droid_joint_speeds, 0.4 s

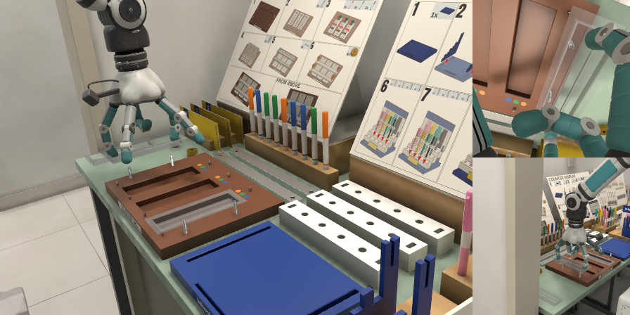R joints -1 10 127 -5 44 -49, 464 -5 82, 0 -6 -100, 59 80 -5, 121, tips 0 -119 127, 62 -21 147, -13 -17 94, -40 53 147, -111 -36 129. Torso joints 571. Base. Camera 205 -822 392, 45 81 -39, 85 -52 -9

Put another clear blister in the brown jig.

[0.52, 0.06, -0.08, 0.00, -0.01, -0.52, 0.16, 0.000, 0.000, 0.000, 0.000, 0.000, 0.000, 0.000, 0.000, 0.000, 0.000, 0.000, 0.000, 0.000, 0.000, 0.000, 0.000, 0.000, 0.000, 0.000]
